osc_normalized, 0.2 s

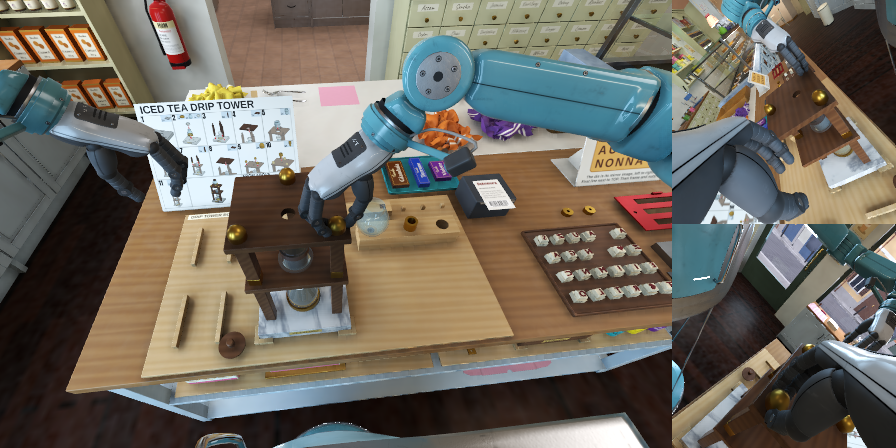R 390 -37 1104, 0 1 -100, -16 99 1, 19, tips 14 31 124, 23 65 125, 6 64 124. L 466 231 1123, 0 0 -100, -26 97 0, 36, tips 16 -21 124, 24 -72 125, 6 -72 125. Base. Camera 119 -7 1438, 63 -6 -78, -10 -100 0

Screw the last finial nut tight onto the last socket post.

[-0.002, 0.002, 0.003, 0.003, -0.002, -0.532, 0.92, 0.000, 0.000, 0.000, -0.001, -0.007, 0.005, 0.001, -0.013, 0.000, 0.000, 0.000, 0.000, 0.000, 0.000, 0.000, 0.26, 0.000, 0.000, 0.000, 0.000, 0.000, 0.000, 0.000, 0.000, 0.000, 0.000, 0.000, 0.000]
